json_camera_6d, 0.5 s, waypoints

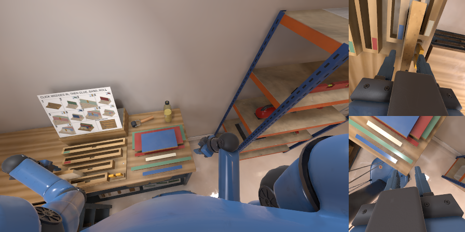R 131 172 694, -34 32 88, 60 -65 47, 36. L -669 332 730, 0 58 81, 18 80 -57, 48. Base. Camera 918, 0 -58 -81
{"right": {"position": [0.131, 0.172, 0.694], "rotation": [-0.727, -0.686, -0.030, 0.596, -0.651, 0.470], "gripper": 0.036}, "left": {"position": [-0.669, 0.332, 0.730], "rotation": [0.983, -0.152, 0.105, 0.185, 0.798, -0.573], "gripper": 0.048}, "base": [0.000, 0.000, 0.000]}

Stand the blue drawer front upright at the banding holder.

{"right": {"position": [0.131, 0.172, 0.694], "rotation": [-0.727, -0.686, -0.030, 0.596, -0.651, 0.470], "gripper": 0.036}, "left": {"position": [-0.648, 0.310, 0.707], "rotation": [0.983, -0.152, 0.106, 0.185, 0.818, -0.544], "gripper": 0.048}, "base": [0.000, 0.000, 0.000]}
